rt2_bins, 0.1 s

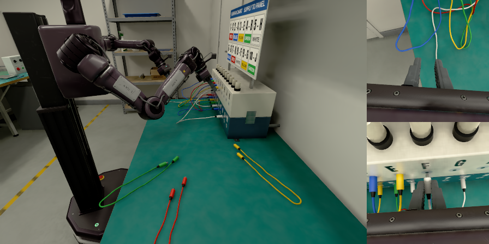R 651 -98 170, 54 -19 -82, -33 -94 0, 11. L 520 256 139, 45 -35 -82, -62 -79 0, 23. Base. Camera 189 -916 449, 29 84 -46, 94 -34 -2

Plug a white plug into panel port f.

0 131 128 128 128 128 128 255 128 128 128 128 128 128 201 128 128 128
